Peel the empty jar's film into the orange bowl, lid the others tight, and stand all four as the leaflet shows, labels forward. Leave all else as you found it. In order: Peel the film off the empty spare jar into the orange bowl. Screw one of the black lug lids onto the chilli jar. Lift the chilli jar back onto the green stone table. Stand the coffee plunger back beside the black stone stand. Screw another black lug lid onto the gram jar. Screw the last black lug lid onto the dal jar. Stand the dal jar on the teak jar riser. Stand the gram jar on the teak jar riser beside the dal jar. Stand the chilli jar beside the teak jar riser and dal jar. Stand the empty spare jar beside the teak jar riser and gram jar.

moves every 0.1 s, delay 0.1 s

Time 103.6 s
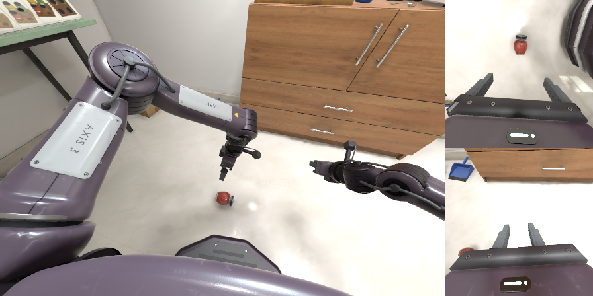C549 R596629343510571570599500486039e629558232 L502640345484598506465500406110e455531316 E509549

R500520500e500522501 L499520500e501522500
R500519499e500521501 L499520499e501522500
R499520499e500522501 L500521499e501523500
R499520500e500523501 L500521500e501523500
R500522499e500522501 L500521500e501523500
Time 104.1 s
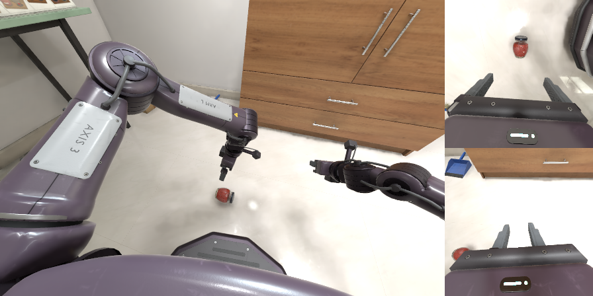C549 R596628343510571570599500486039e629557232 L502640345484598506465500406110e455530316 E509549

R500521500e500522501 L499521500e501523500
R500520500e500523501 L499521499e501523500
R499521499e500523501 L500522499e501523500
R499522500e500522501 L500522500e501524501
R500518500e500519501 L499518500e501520500
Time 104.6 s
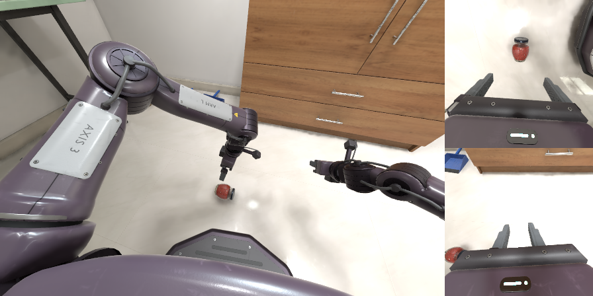C549 R596628343510571570599500486039e629557232 L502640345484598506465500406110e455530317 E509549

R500517499e500519501 L499518500e501520500
R500518500e500521501 L500519500e501522500
R500521500e500522502 L500521500e501523500
R499520500e500522501 L500520500e501522500
R499520500e500521501 L500520499e501522500
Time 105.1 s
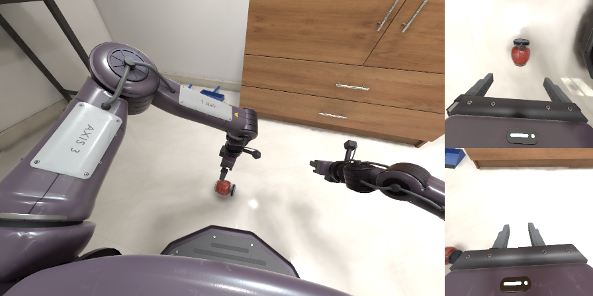C549 R596629343510571570599500486039e629557232 L502640345484598506465500406110e455530317 E509549

R499520499e500521501 L500520499e501522500
R500518500e500522500 L499519500e501521500
R500515500e500520500 L499516500e500519500
R500512499e500517500 L500512500e500516499
R500508499e500512500 L500509500e502511499
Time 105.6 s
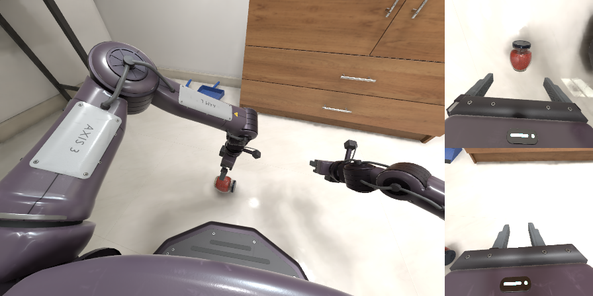C549 R596628343509571570599500486039e629557232 L501640345484598506465500406110e455530317 E509549

R500505500e500507501 L500505499e501507500
L500502499
hold
hold
hold
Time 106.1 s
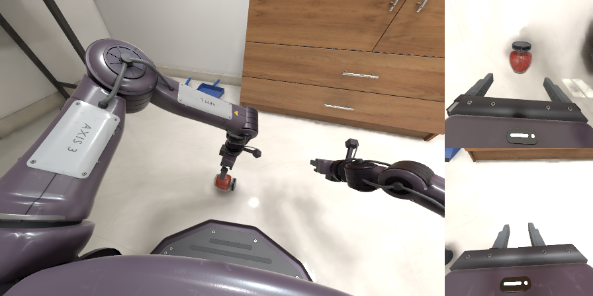C549 R596627343510571570599500486039e629557232 L502639345484598506465500406110e455529316 E509549

L498514500
L496528500500499500500e500524507
L494537500500498500500e498534509
L493540500e502532506
L495536499500499500500e505526503
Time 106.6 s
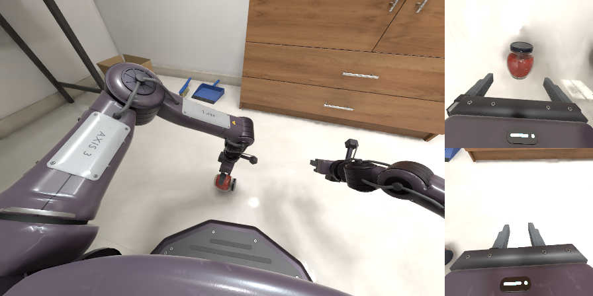C549 R596627343510571570599500486039e629557232 L500652345483598505467500406110e455538319 E509549

L497528499e503524502
L499524500e500526502
L499523500
L499522500
L500522500e503522499
